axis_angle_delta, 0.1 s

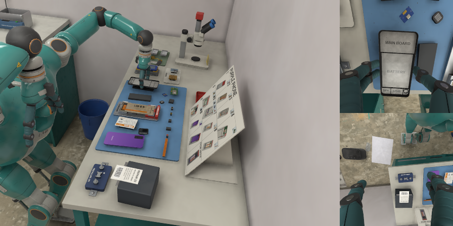R 307 -251 275, 0 0 -100, 0 100 0, 126, tips 0 -75 146, 12 74 147, -12 74 147. L 441 402 56, -1 1 -100, 0 -100 -1, 67, tips 0 43 145, 12 -42 147, -12 -42 147. Base. Camera 694 -777 782, -7 79 -60, 98 15 9

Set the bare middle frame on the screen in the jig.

right position: 0.0 0.0 0.0
left position: 0.5 -4.6 0.6; rotation: 0.00 0.00 1.00 0.5; gripper: 5.3; thumb: 0.0 -0.6 0.0; index: 0.0 0.5 0.0; middle: 0.0 0.5 0.0
